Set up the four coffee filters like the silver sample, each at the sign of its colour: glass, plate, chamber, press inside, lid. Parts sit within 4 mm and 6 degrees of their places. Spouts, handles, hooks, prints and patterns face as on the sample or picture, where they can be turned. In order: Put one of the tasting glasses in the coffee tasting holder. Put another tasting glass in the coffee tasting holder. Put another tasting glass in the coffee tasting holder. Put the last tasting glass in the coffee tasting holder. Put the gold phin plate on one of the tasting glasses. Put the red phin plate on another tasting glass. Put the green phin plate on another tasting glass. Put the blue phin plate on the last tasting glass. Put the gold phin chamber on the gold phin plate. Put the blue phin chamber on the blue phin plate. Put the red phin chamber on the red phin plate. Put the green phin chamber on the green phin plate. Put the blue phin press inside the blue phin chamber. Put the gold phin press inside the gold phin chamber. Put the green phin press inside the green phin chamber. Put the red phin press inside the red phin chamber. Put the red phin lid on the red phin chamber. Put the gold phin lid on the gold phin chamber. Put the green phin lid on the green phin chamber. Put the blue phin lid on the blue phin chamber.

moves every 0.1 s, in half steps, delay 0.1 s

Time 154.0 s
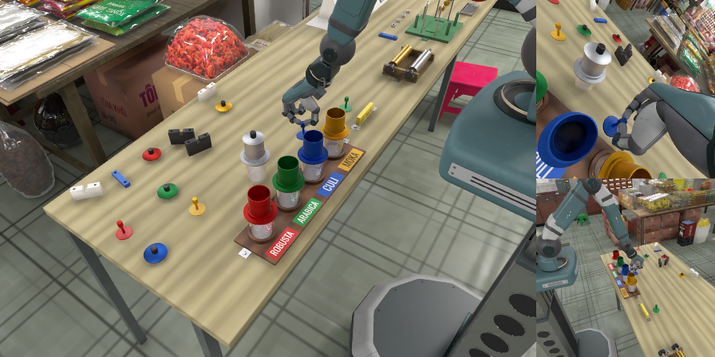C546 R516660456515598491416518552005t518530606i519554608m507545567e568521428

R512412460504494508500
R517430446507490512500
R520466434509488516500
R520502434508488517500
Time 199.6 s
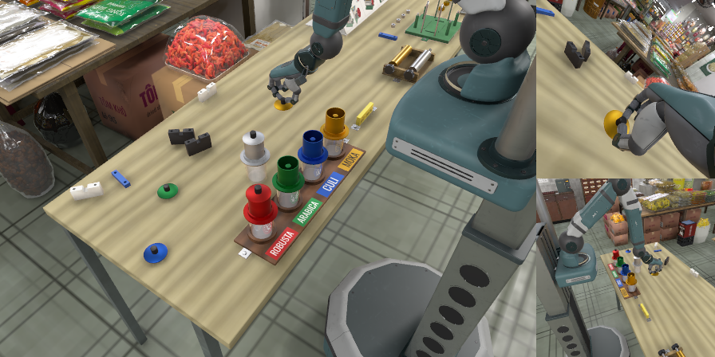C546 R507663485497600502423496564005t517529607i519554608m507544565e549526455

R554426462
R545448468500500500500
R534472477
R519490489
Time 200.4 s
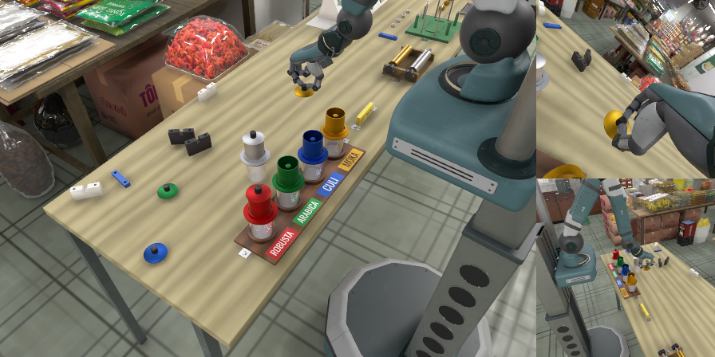C546 R518651478498600502424497565006t517528606i519553608m507544566e560514446

Rm500500502 B490500500
B475500500
B459500500
R506496494 B451500499
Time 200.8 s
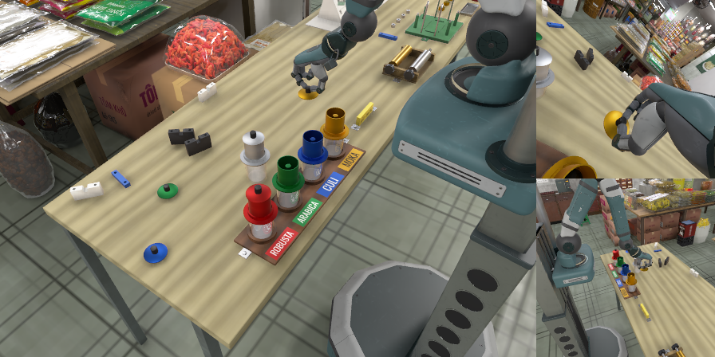C546 R524652472498600502424497565006t517528606i519553608m507544567e567514440

B451500499
B459500499
B474500500
hold
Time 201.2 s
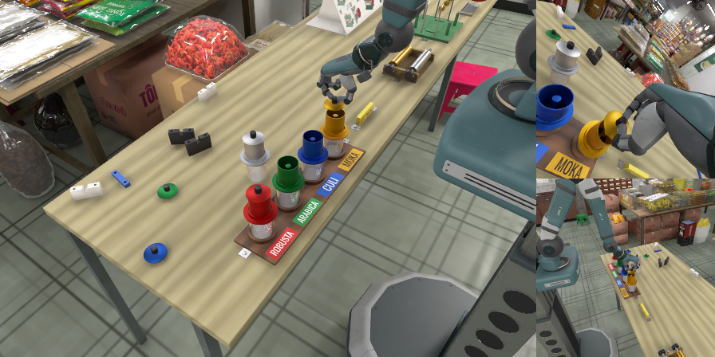C546 R537651461498600502424497565006t517528606i519553608m507544567e580514429

hold
hold
hold
hold
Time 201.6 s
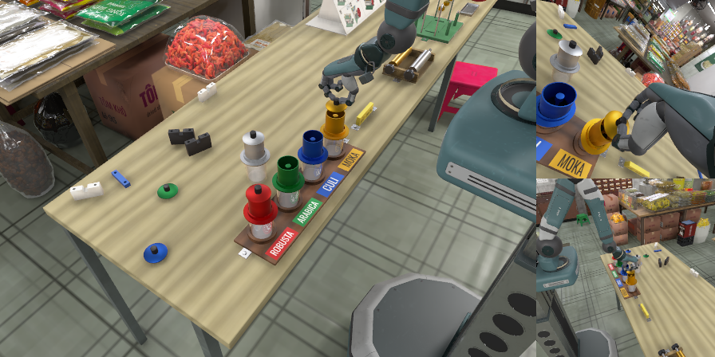C546 R537652461498600502424497565006t517528606i519553608m507544567e579515429

hold
hold
hold
hold
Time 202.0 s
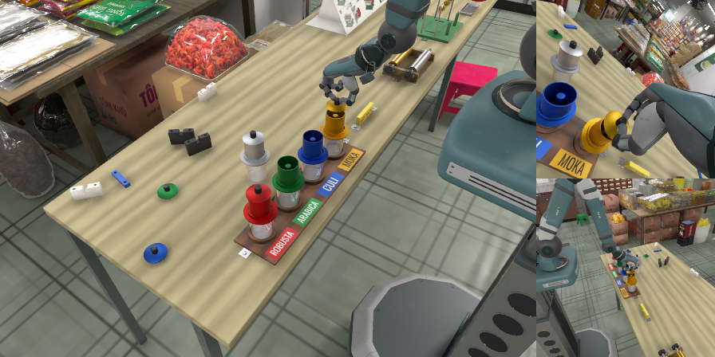C546 R537652461498600502424497565006t517528606i519553608m507544567e579514429

R498502503
R497508508500502500500
R498512506
R501514503
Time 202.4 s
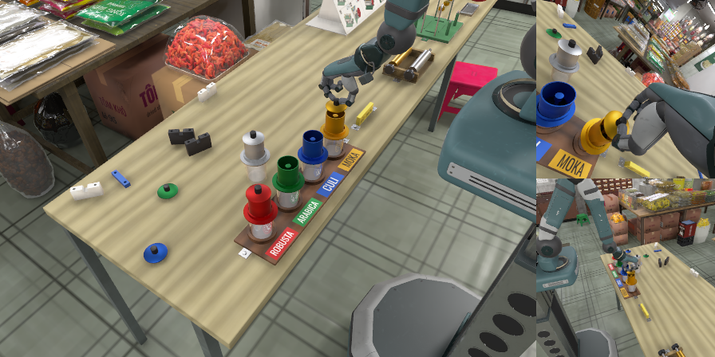C546 R536653462498600502425497566006t517528606i519553608m507544567e578516431

R500518500
R500522500
R500520500
R500514500
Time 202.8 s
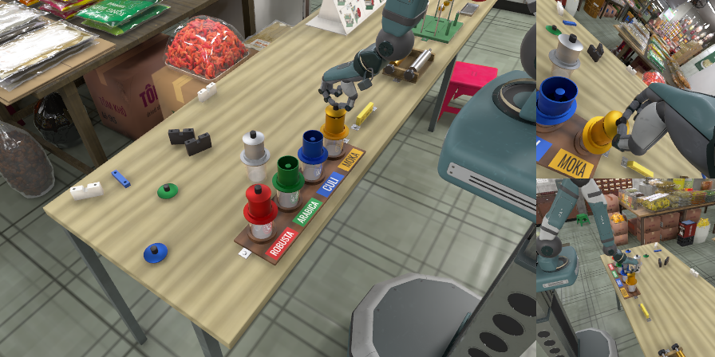C546 R536657462498600502425497566006t517528606i519553608m507544567e575519433

hold
R500502500
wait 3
R500502500i500499500
Rt500499500i500501500
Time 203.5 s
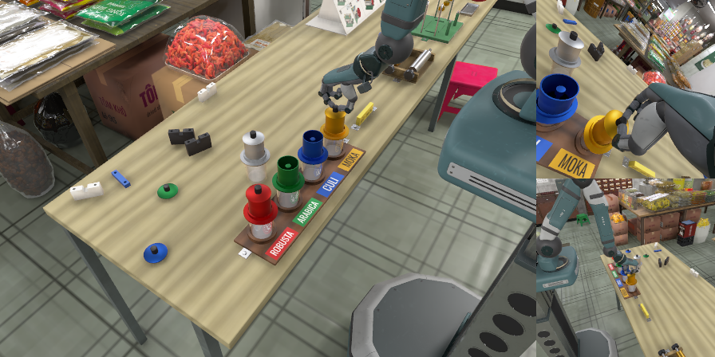C546 R536658462498600502425497566006t517528606i519553608m507544567e574519434

Rt500496501i500503500
Rt499495501i499505500
Rt499491501i498515499m500500502
Rt499494500i498514499
